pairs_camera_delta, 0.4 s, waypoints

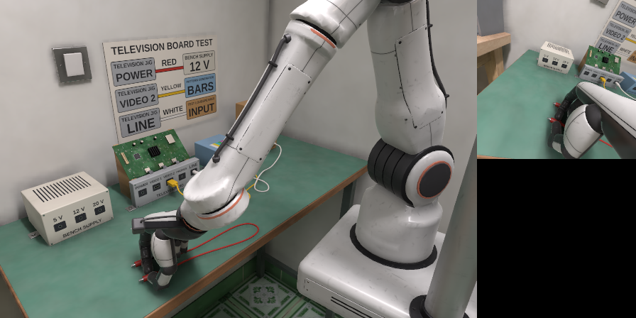R -179 248 691, -23 93 28, -51 -36 78, 0, tips 25 54 153, 26 80 156, 9 63 91, -14 60 82, -31 59 74. Base. Camera 508, 0 -91 -41

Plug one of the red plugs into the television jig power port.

position x=+1 y=+4 z=+0 rotation rx=+0.2 ry=-0.2 rz=-0.1 grip=+1 thumb thumb_x=+0 thumb_y=+1 thumb_z=+0 index index_x=+0 index_y=-3 index_z=-1 middle middle_x=+0 middle_y=+0 middle_z=-1 ring ring_x=+0 ring_y=-1 ring_z=-1 little little_x=+0 little_y=-1 little_z=-1 | base forward=+0 left=+0 turn_left=+0.0
